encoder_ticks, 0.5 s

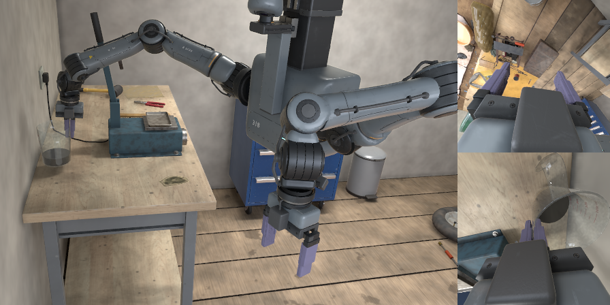R joints -53 129 10 64 -48 39 36, 508 -651 147, 7 -2 -100, 92 -38 7, 7. L joints -18 129 19 108 -74 34 126, 423 435 297, 0 0 -100, 0 -100 0, 94. Torso joints 476. Base. Camera 955 905 837, -56 -71 -43, -81 58 8
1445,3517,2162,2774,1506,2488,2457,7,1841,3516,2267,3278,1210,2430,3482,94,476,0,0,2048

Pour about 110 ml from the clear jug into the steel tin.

1690,3396,2096,3011,1407,2349,2493,0,1841,3516,2267,3278,1211,2430,3483,94,477,0,0,2048
